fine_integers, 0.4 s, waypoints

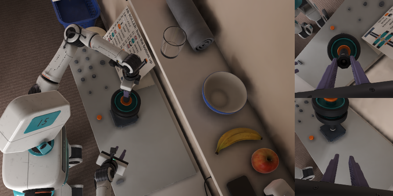R 387 -3 215, 31 53 -79, 87 -50 1, 29. L 438 252 354, 0 0 -100, 38 93 0, 37. Base. Camera 312 -303 1586, 16 38 -91, 99 -11 13
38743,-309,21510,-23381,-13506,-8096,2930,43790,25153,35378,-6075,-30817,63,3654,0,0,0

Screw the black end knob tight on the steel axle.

38740,-308,21506,-23381,-13509,-8097,2930,43799,25160,35391,-6061,-30819,63,5054,-1,5,-2
